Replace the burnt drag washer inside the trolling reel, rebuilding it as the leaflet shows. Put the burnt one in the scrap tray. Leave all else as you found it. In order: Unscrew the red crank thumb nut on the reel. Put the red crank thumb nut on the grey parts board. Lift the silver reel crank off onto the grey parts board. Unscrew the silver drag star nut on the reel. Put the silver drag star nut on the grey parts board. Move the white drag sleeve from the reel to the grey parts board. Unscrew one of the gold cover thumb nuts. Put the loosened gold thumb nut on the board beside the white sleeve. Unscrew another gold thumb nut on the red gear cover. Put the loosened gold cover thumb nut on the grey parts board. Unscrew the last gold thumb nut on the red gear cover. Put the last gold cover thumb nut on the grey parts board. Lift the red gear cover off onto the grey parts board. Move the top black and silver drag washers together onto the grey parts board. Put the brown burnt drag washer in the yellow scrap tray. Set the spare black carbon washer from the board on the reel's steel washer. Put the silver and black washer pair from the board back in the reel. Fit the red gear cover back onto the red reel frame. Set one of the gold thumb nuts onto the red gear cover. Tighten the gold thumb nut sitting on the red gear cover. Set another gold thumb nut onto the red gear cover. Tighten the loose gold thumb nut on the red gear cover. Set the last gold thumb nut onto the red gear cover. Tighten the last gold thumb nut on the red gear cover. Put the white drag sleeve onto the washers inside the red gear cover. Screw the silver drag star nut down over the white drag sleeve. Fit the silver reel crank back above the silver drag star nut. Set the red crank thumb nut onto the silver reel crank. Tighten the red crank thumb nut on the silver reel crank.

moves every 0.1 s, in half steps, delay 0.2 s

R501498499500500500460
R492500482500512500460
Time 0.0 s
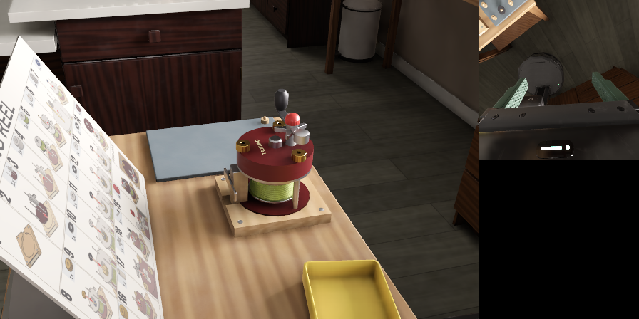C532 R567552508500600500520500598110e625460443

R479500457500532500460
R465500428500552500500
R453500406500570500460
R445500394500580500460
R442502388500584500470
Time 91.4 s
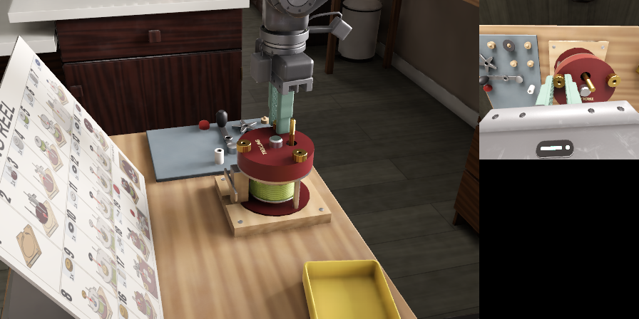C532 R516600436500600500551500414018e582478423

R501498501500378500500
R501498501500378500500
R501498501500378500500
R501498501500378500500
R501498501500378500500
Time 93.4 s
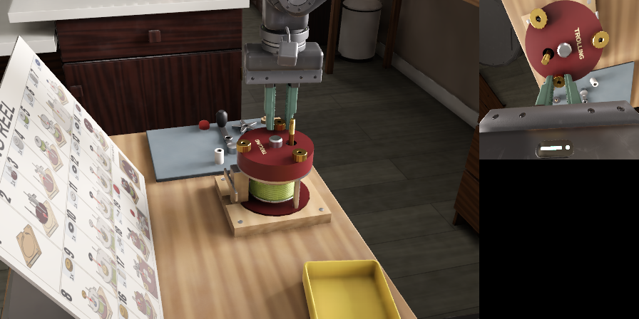C532 R516600436500600500405500470018e582477423

R501498499500378500500
R501498499500388500500
R501498499500428500500
hold
R503498500500496500500
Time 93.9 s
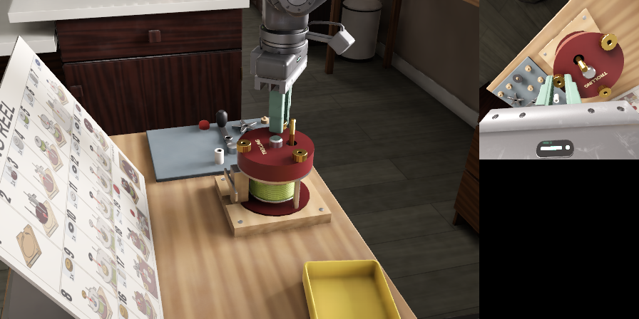C532 R516600436500600500479500402018e582477423

hold
R503498500500500500510
R503498500500500500508
hold
hold
hold
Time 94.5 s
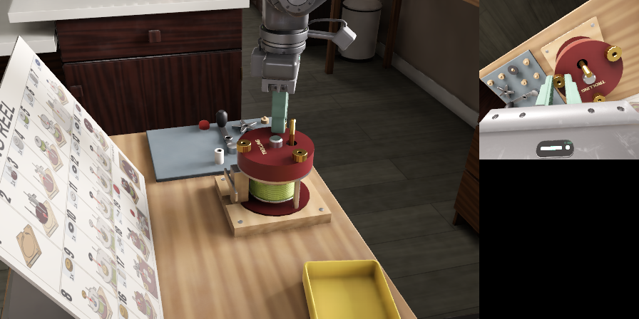C532 R516600436500600500484500401026e582477423

hold
R501498501500508500500
R503498500500548500500
R503498500500590500500
R501500499500610500500
R500500500500616500500
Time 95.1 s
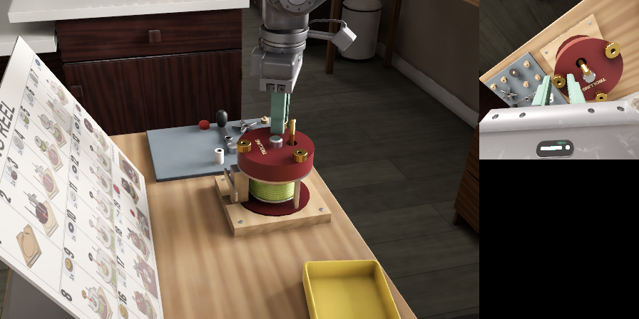C532 R516600436500600500461500408026e582477423

R501498501500616500500
R501498501500616500500
R503498500500616500500
R503500500500616500500
R503498500500616500500
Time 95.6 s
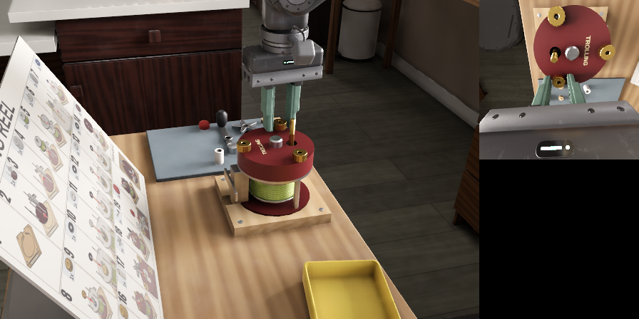C532 R516600436500600500401500489026e582477423

R501498501500616500500
R501498501500616500500
R501500501500608500500
R503500500500568500500
R503498500500526500500
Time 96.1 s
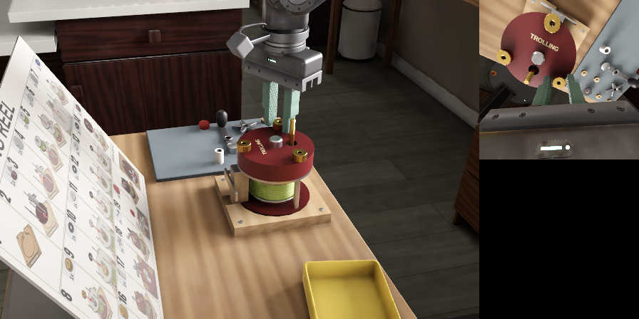C532 R516600436500600500442500582026e582477423

hold
hold
R500500500500500500474
hold
R503498500
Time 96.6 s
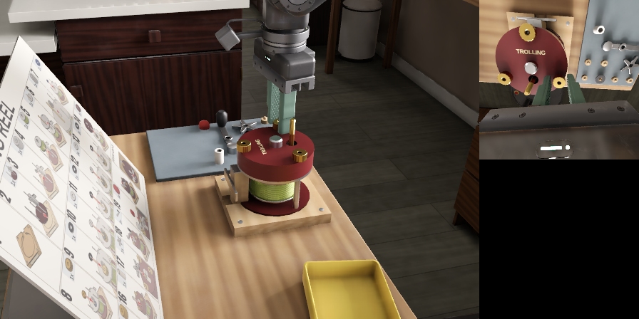C532 R516600436500600500461500592026e582477423

hold
hold
hold
R503498500500492500500
R503498500500452500500
R503498500500408500500
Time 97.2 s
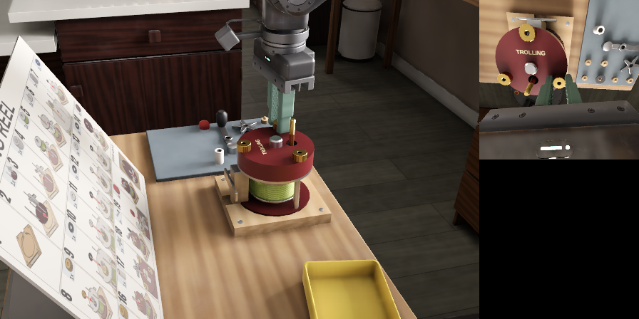C532 R516600436500600500460500592019e582477423

R501498501500388500500
R501498501500384500500
R501498501500384500500
R501498501500384500500
R501498501500384500500
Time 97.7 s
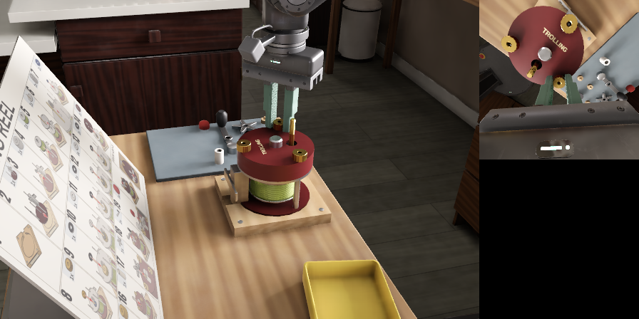C532 R516600436500600500404500528019e582477423

R501498501500384500500
R501498501500384500500
R500498500500384500500
R500498500500384500500
R500498500499392501500
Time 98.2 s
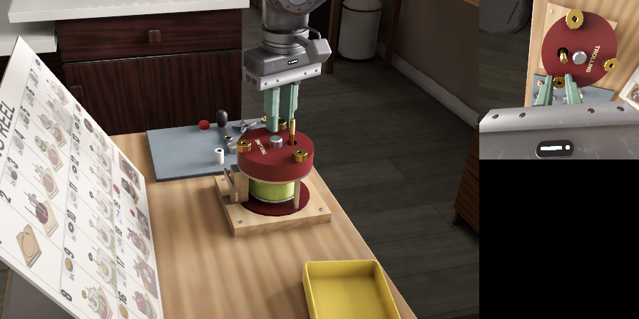C532 R516600436501600500429501429019e582478423

R500494500499432501500
R500490500
R501490499500496500500
hold
R503498500
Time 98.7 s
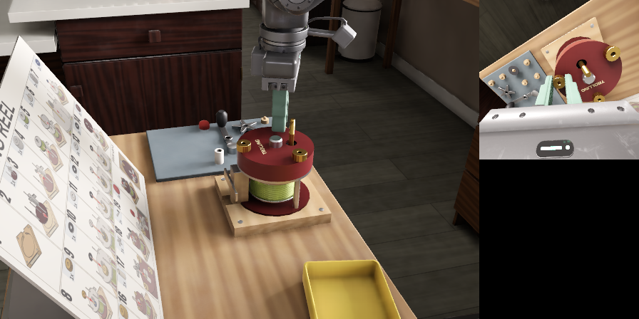C532 R516599436500600500484500401019e583477423

hold
R501496501
R501488501
R499478501500508503500
R481472510500544503500
R459470519500582500500
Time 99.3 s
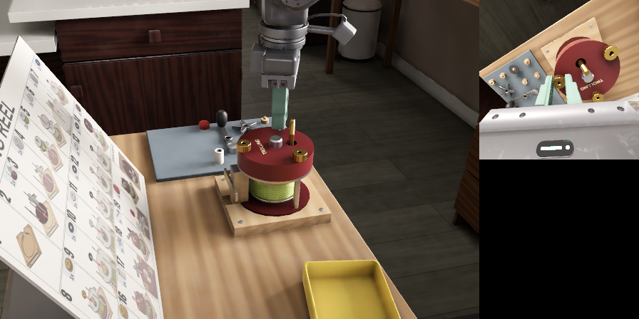C532 R516597436501600500484500401019e584476423

R445480526499600499500
R439488526500604500500
R438496527500606500500
R438502527500606500500
R442516526500604500500
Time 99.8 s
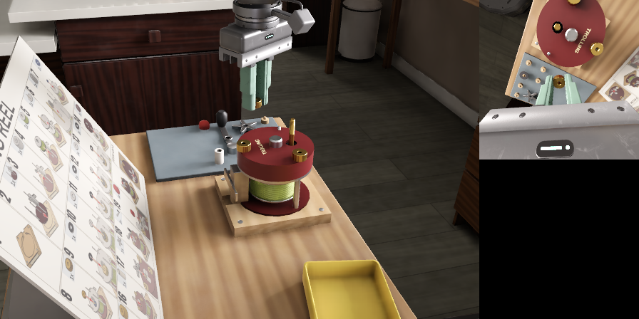C532 R503592441500600500418500442018e577482426

R447530523501604501500
R456544519501606501500
R465554515500606500500
R477562511500606500500
R485566508501606501500
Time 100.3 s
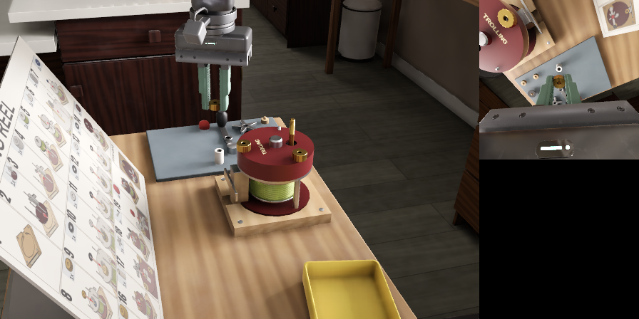C532 R489600447500600500406500535018e564494429

R493566505501604501500
R497568503499598501500
R500566500499562501500
R501560501500524500500
R503540500
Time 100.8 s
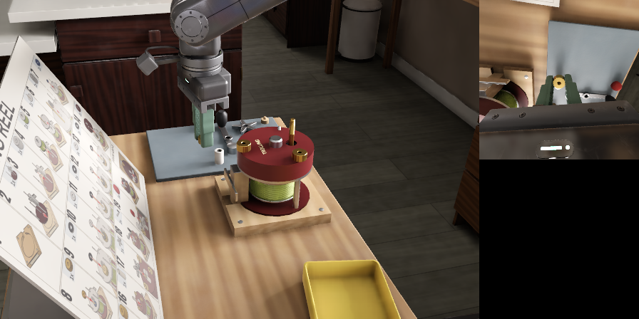C532 R485618449500600500471500596018e556504430

R501518501
R503504500
hold
hold
R503500500500500500511
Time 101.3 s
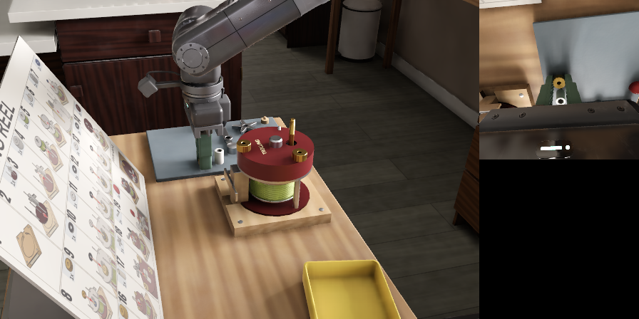C532 R485626449500600500476500597018e554507430

hold
hold
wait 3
R500482500
R500454500
R501434499500522500500
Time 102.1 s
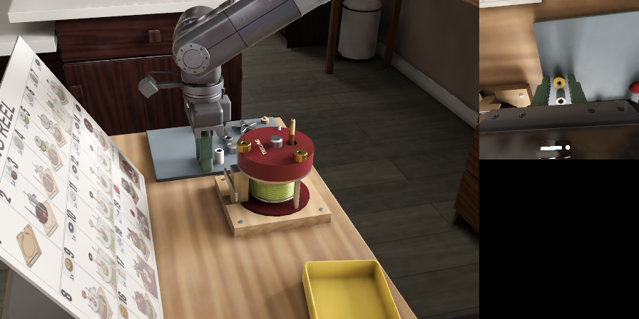C532 R485626449500600500476500597029e554507430

R504432498500564500500
R504438496500594500500
R507440493500604500500
R508442488500604500500
R513444482500604500500
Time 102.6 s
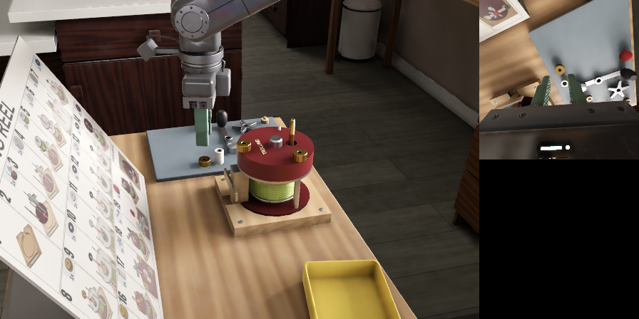C532 R485610448500600500525500597029e561498429

R517450475500604500500
R522456466500604500500
R525466460500604500500
R527476455500604500500
R530488452500604500500
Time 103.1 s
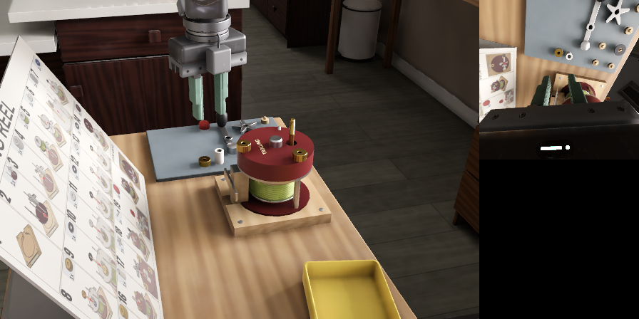C532 R489598442500600500590500544029e567491427

R531494450500604500500
R531496450500604500500
R533498449500604500500
R530498452499600501500
R529498456499590501500
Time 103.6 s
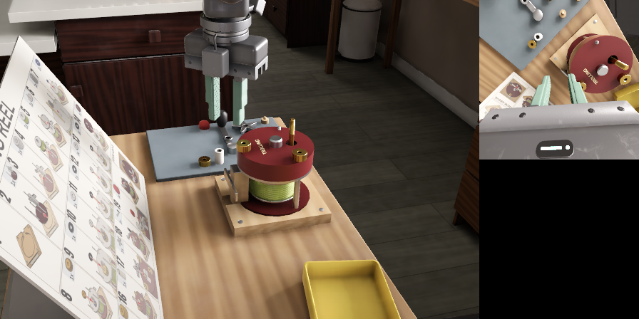C532 R497595428500600500582500443029e574484419

R522500469500566500500
R511498485500532500500
hold
hold
R501500501500500500500
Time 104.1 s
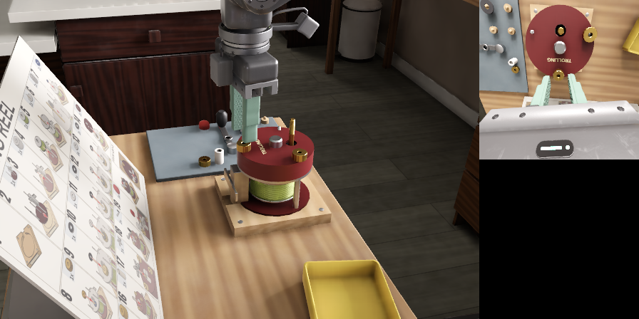C532 R502594420500600500538500407029e577482416

hold
hold
R503510503
R503522503
R501526501
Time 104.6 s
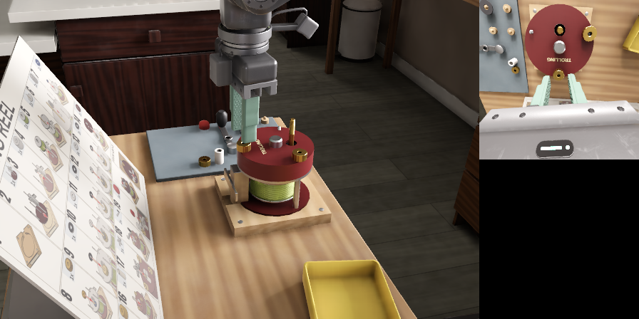C532 R502595420500600500538500407029e577482416

R503522500
R503514500
R503506500
R501502501
hold
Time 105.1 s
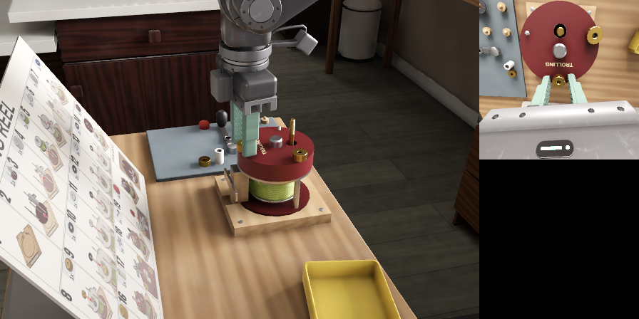C532 R502601420500600500538500407029e575484415

hold
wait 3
R501496501
hold
hold
hold
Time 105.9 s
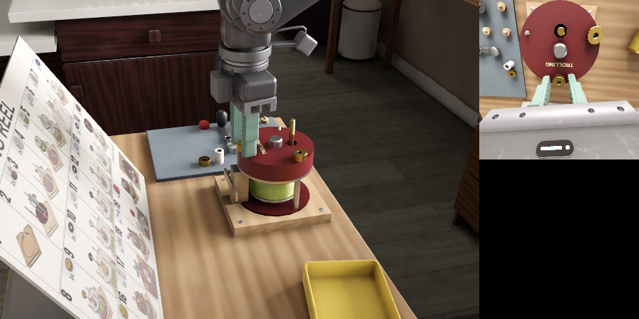C532 R502601420500600500538500407029e575484415

R501498501500500500471
hold
hold
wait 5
R503498500500474500500
R503498500500426500500
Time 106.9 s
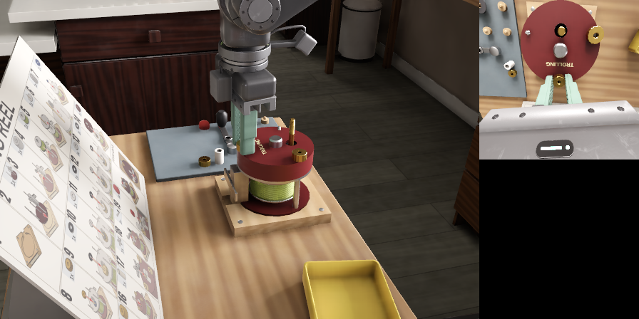C532 R502601420500600500538500407019e575484416

R501498501500390500500
R501498501500380500500
R501498501500378500500
R501498501500378500500
R501498501500378500500
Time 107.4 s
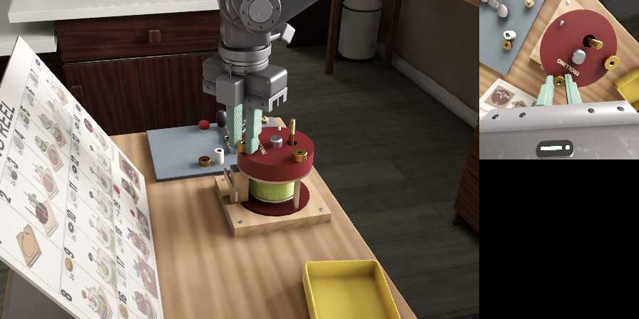C532 R502601420500600500588500453018e575484415

R501498501500378500500
R501498501500378500500
R501498501500380500500
R501498501500380500500
R501498501500378500500
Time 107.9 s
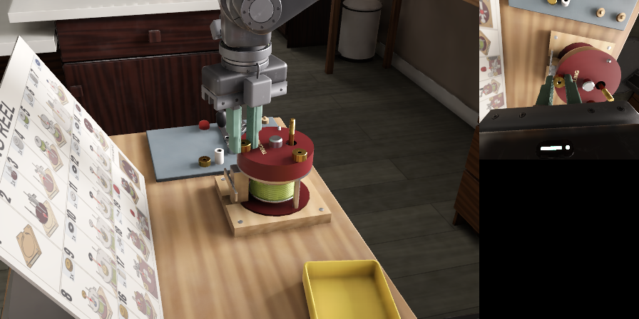C532 R502601420500600500574500568018e575484416

R501498501500378500500
R501498501500378500500
R501498501500378500500
R501498501500378500500
R501498501500378500500
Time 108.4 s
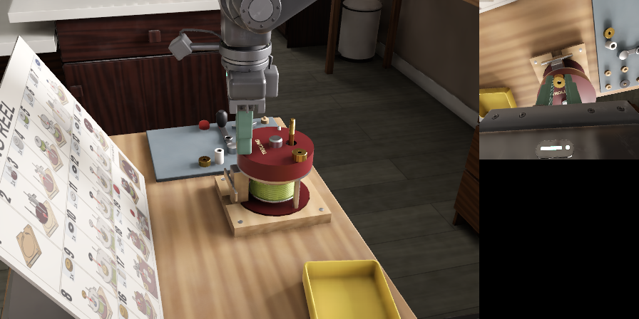C532 R502601420500600500471500596018e575484416

R501498501500378500500
R501498501500378500500
R503498500500378500500
R503498500500378500500
R501498501500378500500
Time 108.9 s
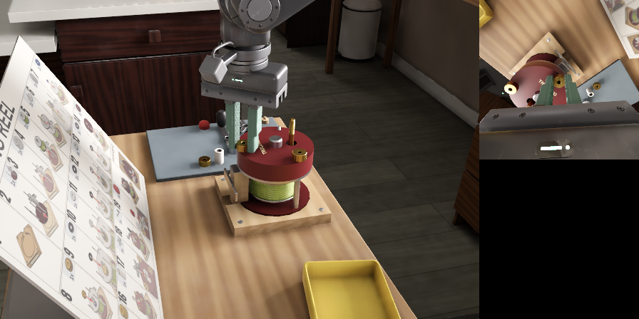C532 R502600420500600500401500515018e574484416

R501498501500380500500
R501498501500380500500
R501498501500378500500
R501498501500378500500
R501498501500404500500
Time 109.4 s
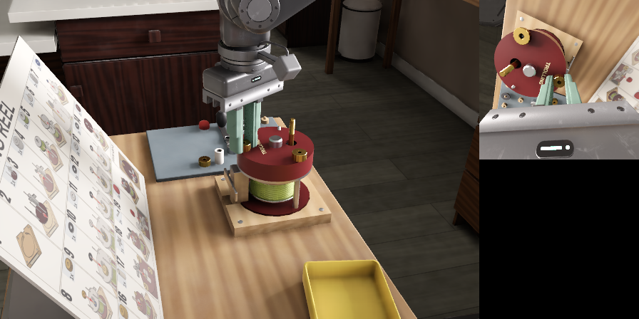C532 R502600420500600500443500418018e574484416

R501498501500452500500
hold
hold
R503498500500500500510
R503498500500500500508
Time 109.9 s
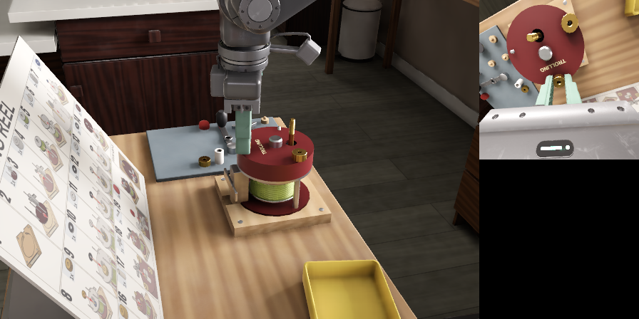C532 R502600420500600500495500400018e574484416

hold
hold
R501500501500508500500
R501500501500550500500
R501498501500596500500
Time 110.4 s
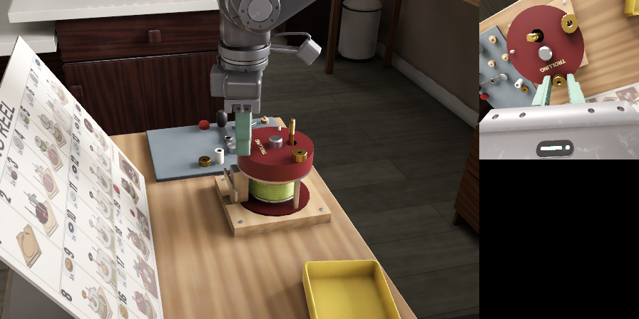C532 R502600420501600500493500400026e574484416

R503498500500618500500
R503498500501622501500
R501498501501622501500
R501498501500620500500
R501498501499620501500
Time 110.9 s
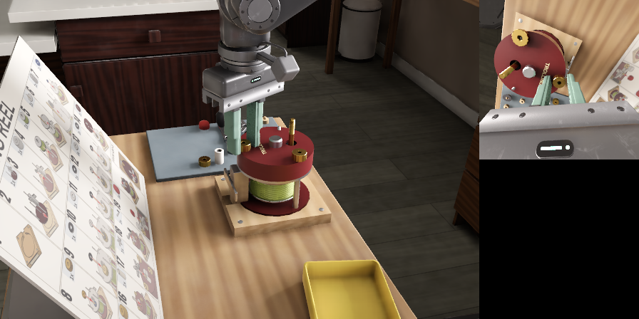C532 R502600420500600500411500453026e575484415

R501500501500622500500
R503498500500622500500
R503498500500622500500
R503498500500622500500
R501498501500622500500
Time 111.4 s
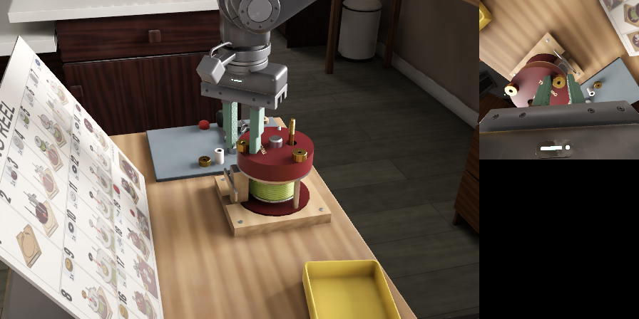C532 R502600420500600500420500559026e575484416

R501498501500622500500
R501498501500622500500
R501500501500620500500
R501500501500620500500
R503498500500622500500
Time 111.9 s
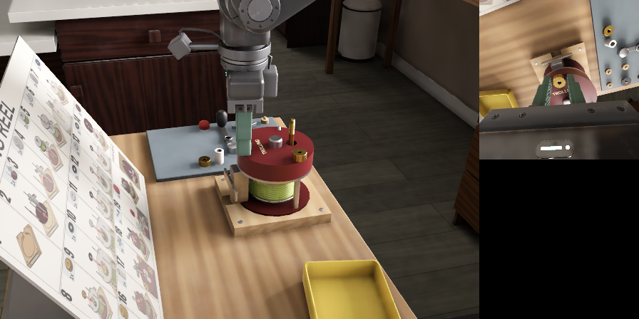C532 R502601420500600500519500598026e574484416

R503498500500622500500
R503498500500622500500
R501498501500622500500
R501498501501622501500
R503498503501622501500
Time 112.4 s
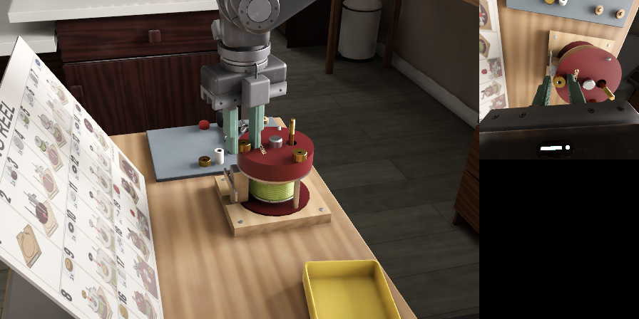C532 R502600420501600500597499526026e574484416

R503498500499620501500
R501498501499620501500
R501498501500622500500
R501498501500614500500
R503500500500572500500
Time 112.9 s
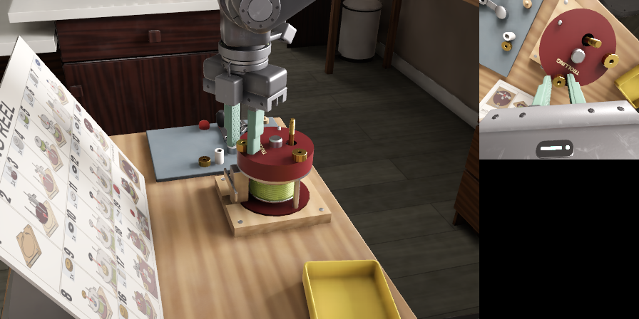C532 R502600420500600500565500424026e575484416

hold
R503498500500504500500
hold
R501498501
R501498501500500500474
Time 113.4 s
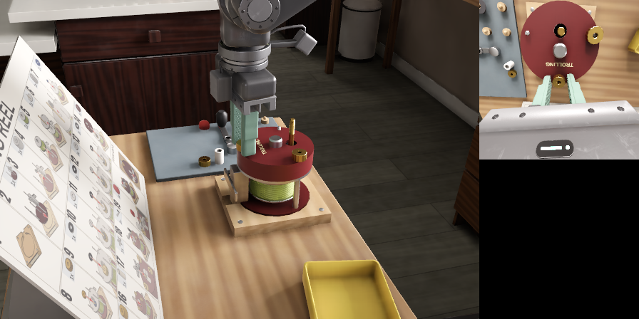C532 R502600420500600500538500407026e575484416

hold
hold
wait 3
R501500501500492500500
R501498501500450500500
R503498500500404500500
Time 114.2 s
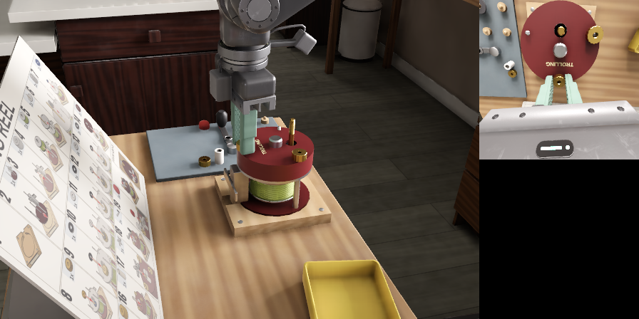C532 R502600420500600500538500408020e574484416

R503498500500382500500
R501498501499380501500
R501498501499378501500
R501498501500378500500
R501498501500378500500
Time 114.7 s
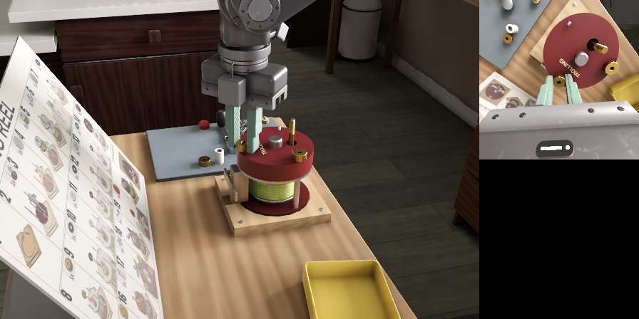C532 R502600420500600500596500473020e575484416

R501498501500378500500
R501498501500378500500
R501498501500380500500
R501498501500380500500
R501498501500378500500
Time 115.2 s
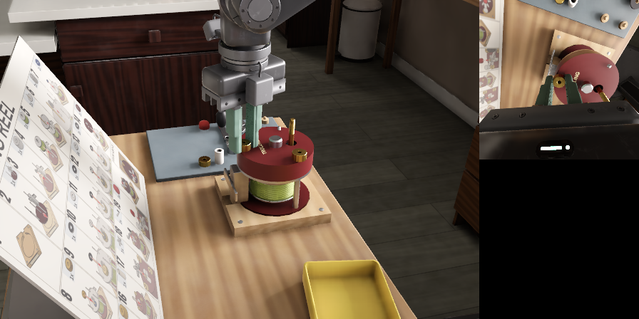C532 R502600420500600500566500575020e575484416

R501498501500378500500
R501498501500378500500
R501498501500378500500
R503498500500378500500
R503498500500378500500
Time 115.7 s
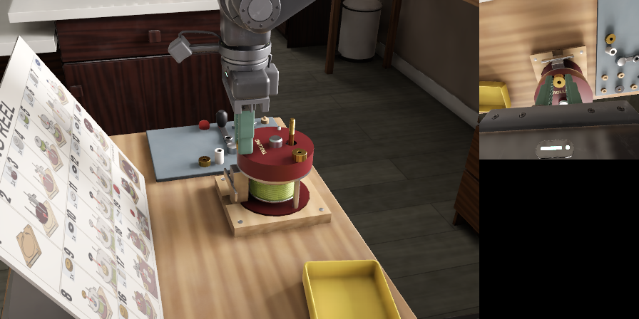C532 R502600420500600500471500596020e575484416

R503498500500378500500
R503498500500378500500
R503498500500378500500
R503498500500378500500
R503498500500378500500
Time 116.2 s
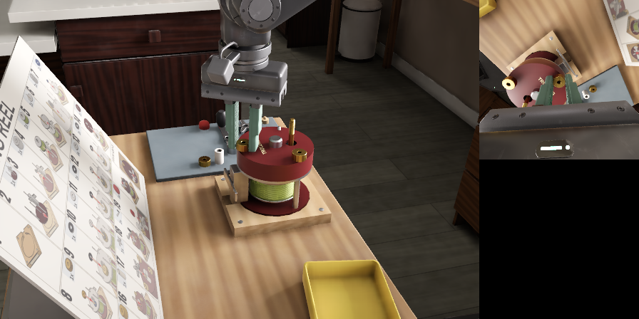C532 R502600420500600500400500504020e575484416

R503498500500378500500
R503498500500380500500
R503498500500380500500
R503500500500386500500
R503500500500428500500
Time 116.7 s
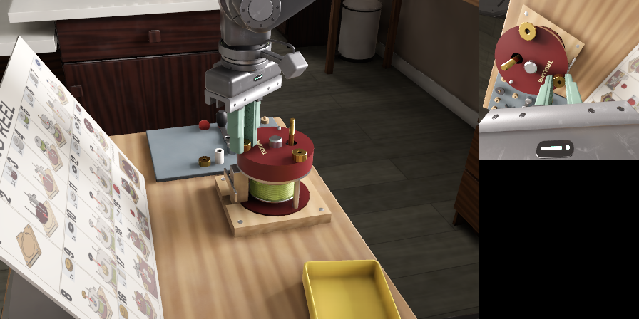C532 R502600420500600500453500412020e575484416

R501500501500472500500
hold
hold
R503500500500502500510
R503500500500502500506
